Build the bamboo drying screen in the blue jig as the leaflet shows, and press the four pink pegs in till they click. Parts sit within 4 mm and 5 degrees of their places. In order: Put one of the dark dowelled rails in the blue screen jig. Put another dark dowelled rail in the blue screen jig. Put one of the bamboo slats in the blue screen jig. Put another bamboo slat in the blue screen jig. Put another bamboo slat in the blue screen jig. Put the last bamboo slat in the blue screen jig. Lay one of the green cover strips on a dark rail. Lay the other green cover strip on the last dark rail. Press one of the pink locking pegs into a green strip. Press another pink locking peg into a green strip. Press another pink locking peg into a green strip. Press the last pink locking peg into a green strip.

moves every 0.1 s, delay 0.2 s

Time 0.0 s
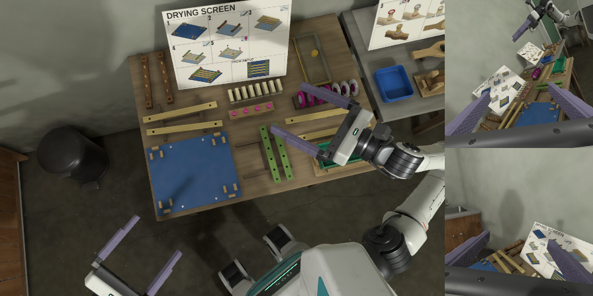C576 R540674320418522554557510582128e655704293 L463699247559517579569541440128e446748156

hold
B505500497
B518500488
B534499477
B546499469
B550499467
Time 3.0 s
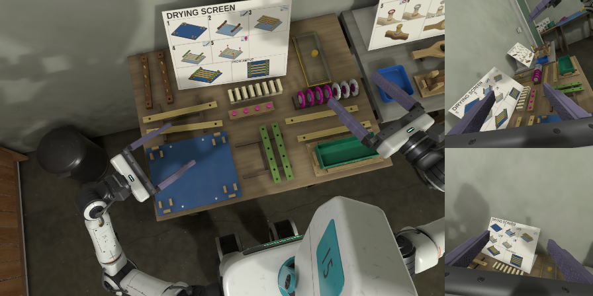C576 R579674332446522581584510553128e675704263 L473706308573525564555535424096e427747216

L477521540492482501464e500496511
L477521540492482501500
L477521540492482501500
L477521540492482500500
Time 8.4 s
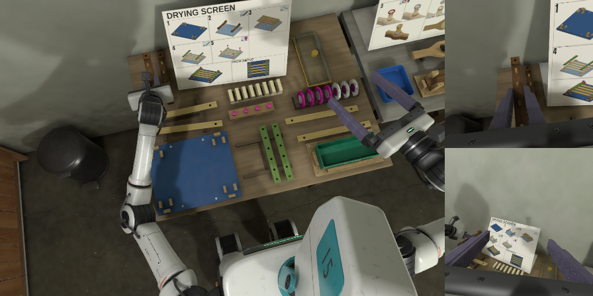C576 R579674332446522581584510554128e675704263 L442749373481567572597500526023e441731258

L537502463499494500500e493499493
L537502463499495499500e492493497
L537501464499496499500e491486500
L538501464499497500500e493482504
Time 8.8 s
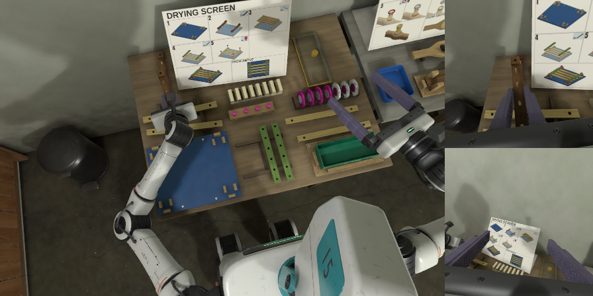C576 R579674332446522581584510554128e675704263 L458749357474567569594500535023e437733253

L538501463499498500500e495480507
L537502463e498478510
L537502463e500476512
L537502463498502499500e502475513
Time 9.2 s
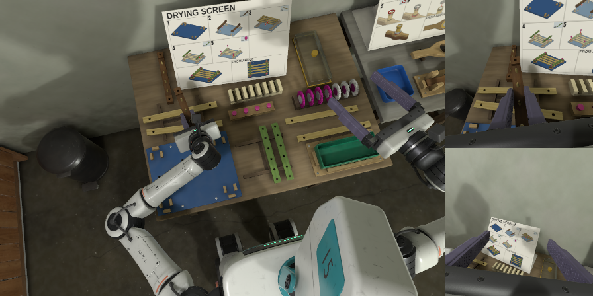C576 R579674332446522581584510554128e675704263 L474749341471567569592500539023e434726254

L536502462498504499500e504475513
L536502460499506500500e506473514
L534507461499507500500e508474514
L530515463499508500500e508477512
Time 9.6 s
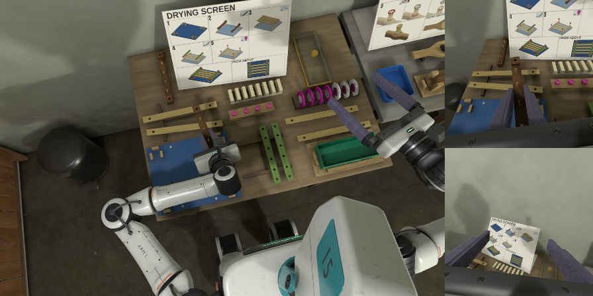C576 R579674332446522581584510554128e675704263 L490749324475567569594500535023e434716259

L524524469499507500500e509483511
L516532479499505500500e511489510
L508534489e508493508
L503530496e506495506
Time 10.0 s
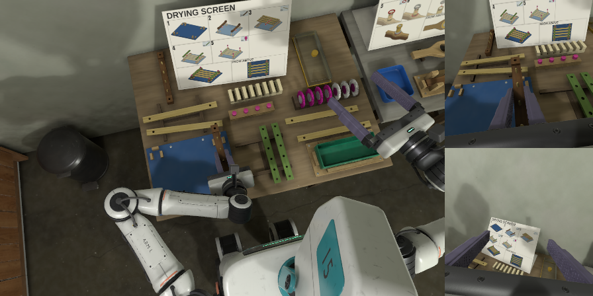C576 R579674332446522581584510553128e675704263 L501757310482567572597500525023e438706264

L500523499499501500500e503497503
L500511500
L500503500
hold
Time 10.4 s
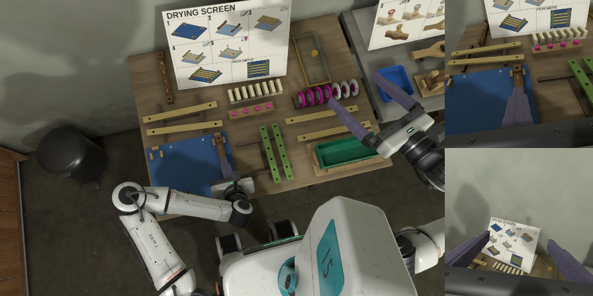C576 R579674332446522581584510553128e675704263 L502769308483568572597500523000e442704267

L500500500500500500531
hold
hold
hold
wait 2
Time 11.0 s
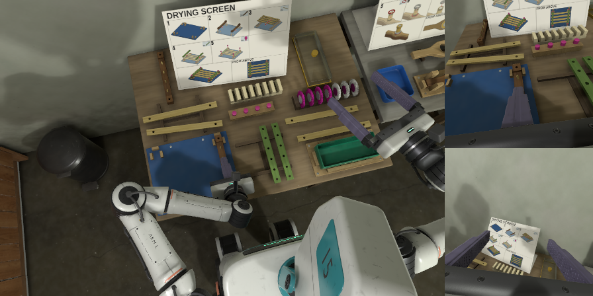C576 R579674332446522581584510554128e675704263 L503769308483568572597500523006e442704267

L500499500
L500491500
L500481500
L498470503500502500500
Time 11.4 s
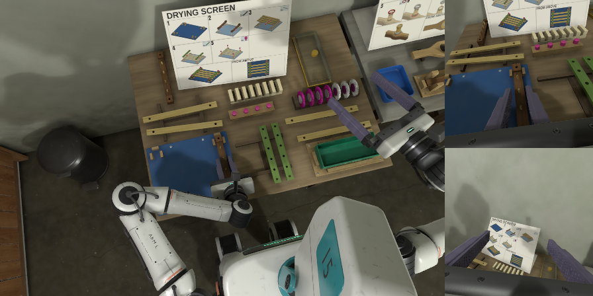C576 R579674332446522581584510554128e675704263 L503769308483568572597500523031e442704267

L496460507500506500500e482471486
L493459511500510500500e472468476
L490462514500514500500e467472465
L490469515499515500500
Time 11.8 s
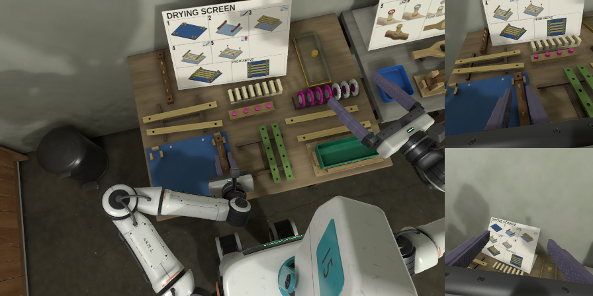C576 R579674332446522581584510554128e675704262 L502756310486568572598500519031e437696264

L491477514499513499500
L492483512500511499500
L494487509501509500500
L497492505
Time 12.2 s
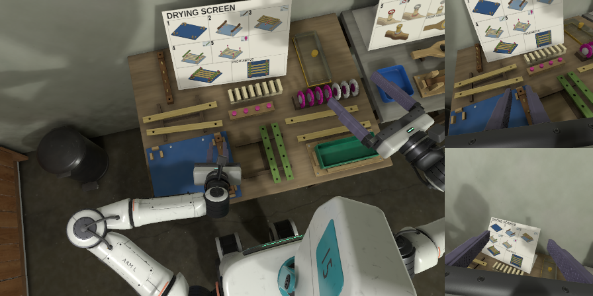C576 R579674332446522581584510554128e675704263 L498742316501569573600500498031e424687249

L499497502500501500500
hold
hold
hold
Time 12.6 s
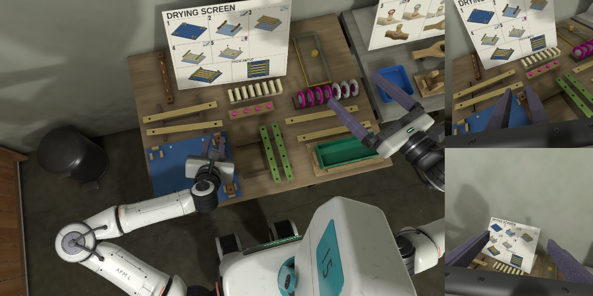C576 R579674332446522581584510554128e675704262 L496739318507568573600500490031e421686243

hold
B500500502
B500500508
B500500519
R499500500 B500500531
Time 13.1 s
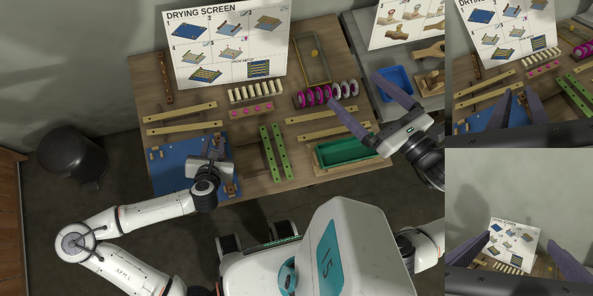C576 R579674332445522581584510554128e675704263 L495739318507568573600500491031e421686243

L499501499 B500500542
R499500500 B500500551
L499500500 B500500559
B500500566
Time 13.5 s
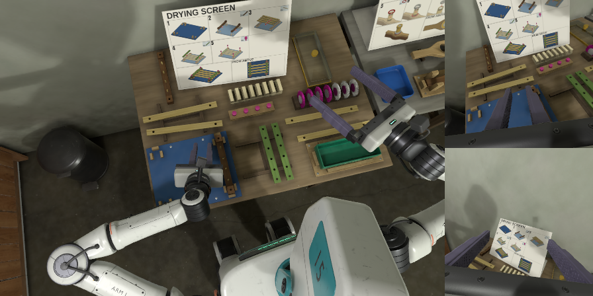C576 R565674335437522575577510562128e670703273 L484739312499568573600500501031e418686232

R499500500 B500500572
L500500499 B500500575
B500500577
B500500577
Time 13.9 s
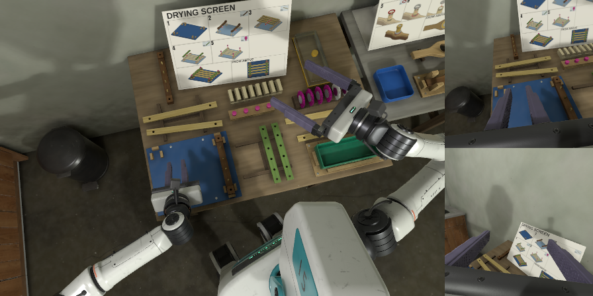C576 R538674336423522560563510577128e655703296 L463739296484568571598500522031e415687205

B500500575
L500500500 B500500572
B500500567
B500500560
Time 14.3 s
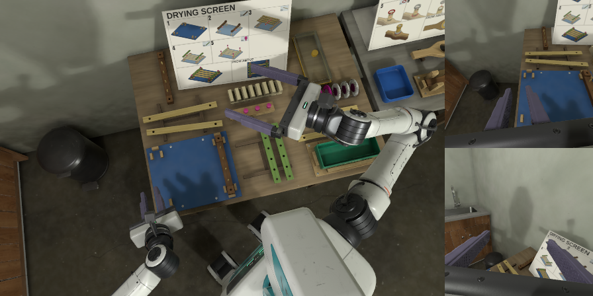C576 R509674330411522541543510589128e631702318 L445739274468568566590500544031e419687174

B500500552
B500500543
R501500500 B500500533
L500500501 B500500522
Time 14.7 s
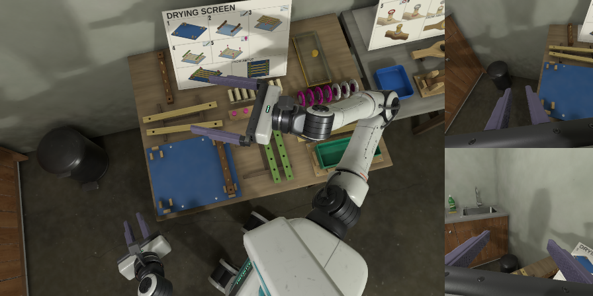C576 R487674321405522524527510596128e609702332 L435739255457568559581500559031e428687151

R501500501 B500500511
L501500501 B496500509
B486500522
L500499499 B475499540
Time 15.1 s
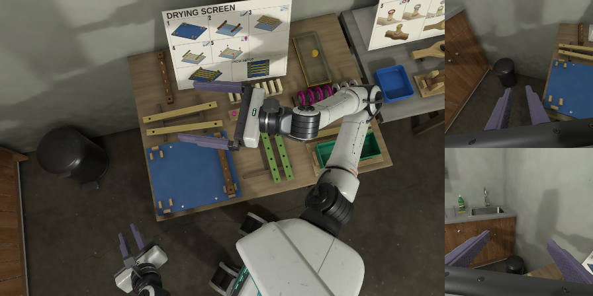C576 R481674317404522519521510597128e599703336 L432739248453568556577500564031e432687142

R501498497 B468498553
B466498556
L500500500 B469499551
B476499538
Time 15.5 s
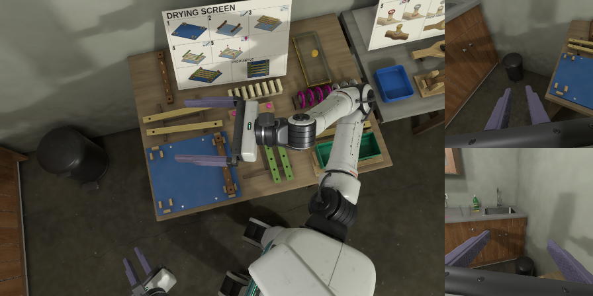C576 R478674303403522507509510599128e593703336 L438739228447568550568500573031e448687126

B488500520
R499501502 L500501502
R499502502
R500501501
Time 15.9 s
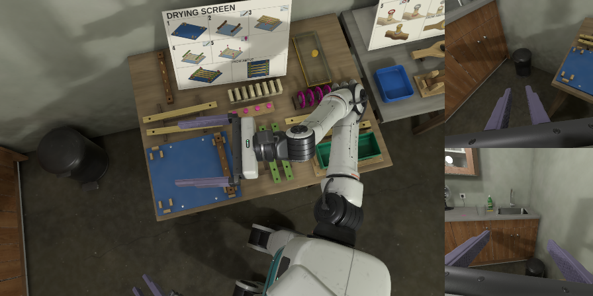C576 R477674291402521497499510599128e587702336 L444738213442568545561500579031e468687110

hold
hold
hold
hold
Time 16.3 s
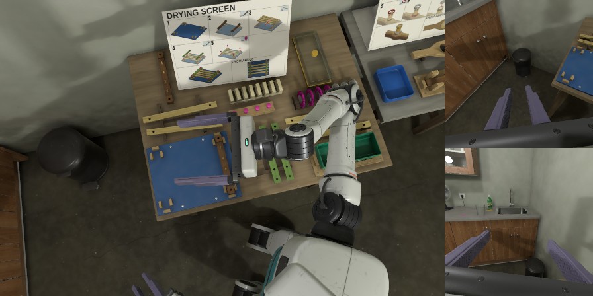C576 R476674292402522497500510599128e586704336 L444739214442568545561500579031e467687110

R493503505500502499460
R486507511500503498460e502487501
R479511519500505498460e475512503
R469517525500508497500e456523504
R465522531501510495460e455521501
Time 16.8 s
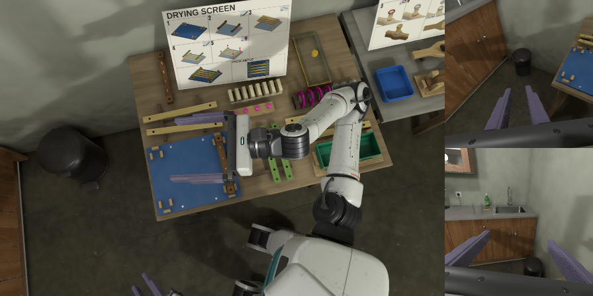C576 R474676295403523500502510599128e588700336 L444739214442568545561500579031e467686110

R467523533501511495460
R470525537500513495460
R473527540500514494479
R477528542500515494500e481506497
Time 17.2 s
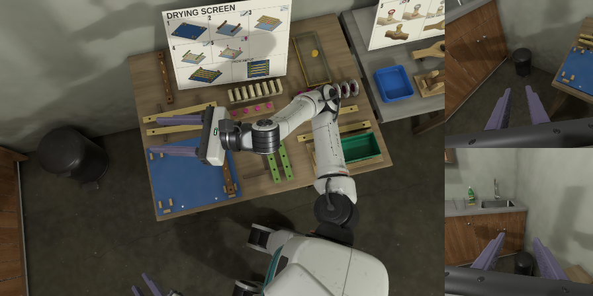C576 R459684307405529513516509598053e570710337 L444739214442568545561500579031e467687110

R481529543500516495500e485505497
R486530545499517495500
R491532546498517494500
R495532545498517494500
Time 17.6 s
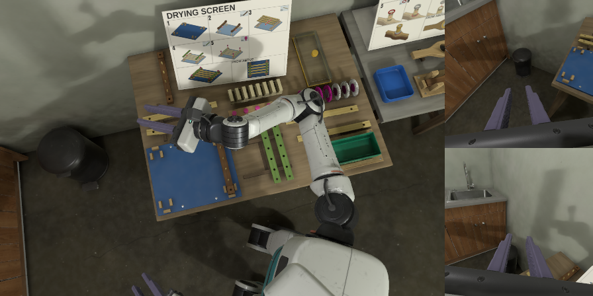C576 R449696325413537532537507592032e561713335 L444739214442568545561500579031e467687110

R498532544498518495500
R501533544498518495500
R502533544498518495500
R504533543497518495500
